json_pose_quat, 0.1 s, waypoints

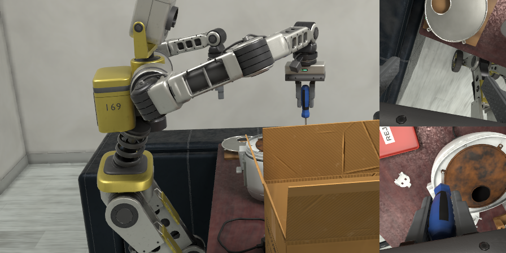R 495 -94 323, 1 1 -100, -94 34 -1, 24. L 288 390 241, 0 0 -100, 0 -100 0, 110. Base. Camera 97 -1621 817, 3 94 -33, 100 -6 -7
{"right": {"position": [0.495, -0.094, 0.323], "rotation": [0.009, -0.573, 0.820, 0.002], "gripper": 0.024}, "left": {"position": [0.288, 0.390, 0.241], "rotation": [0.000, -1.000, -0.001, 0.000], "gripper": 0.110}, "base": [0.000, 0.000, 0.000]}

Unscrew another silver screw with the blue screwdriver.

{"right": {"position": [0.496, -0.093, 0.324], "rotation": [0.000, -0.240, 0.971, 0.004], "gripper": 0.000}}
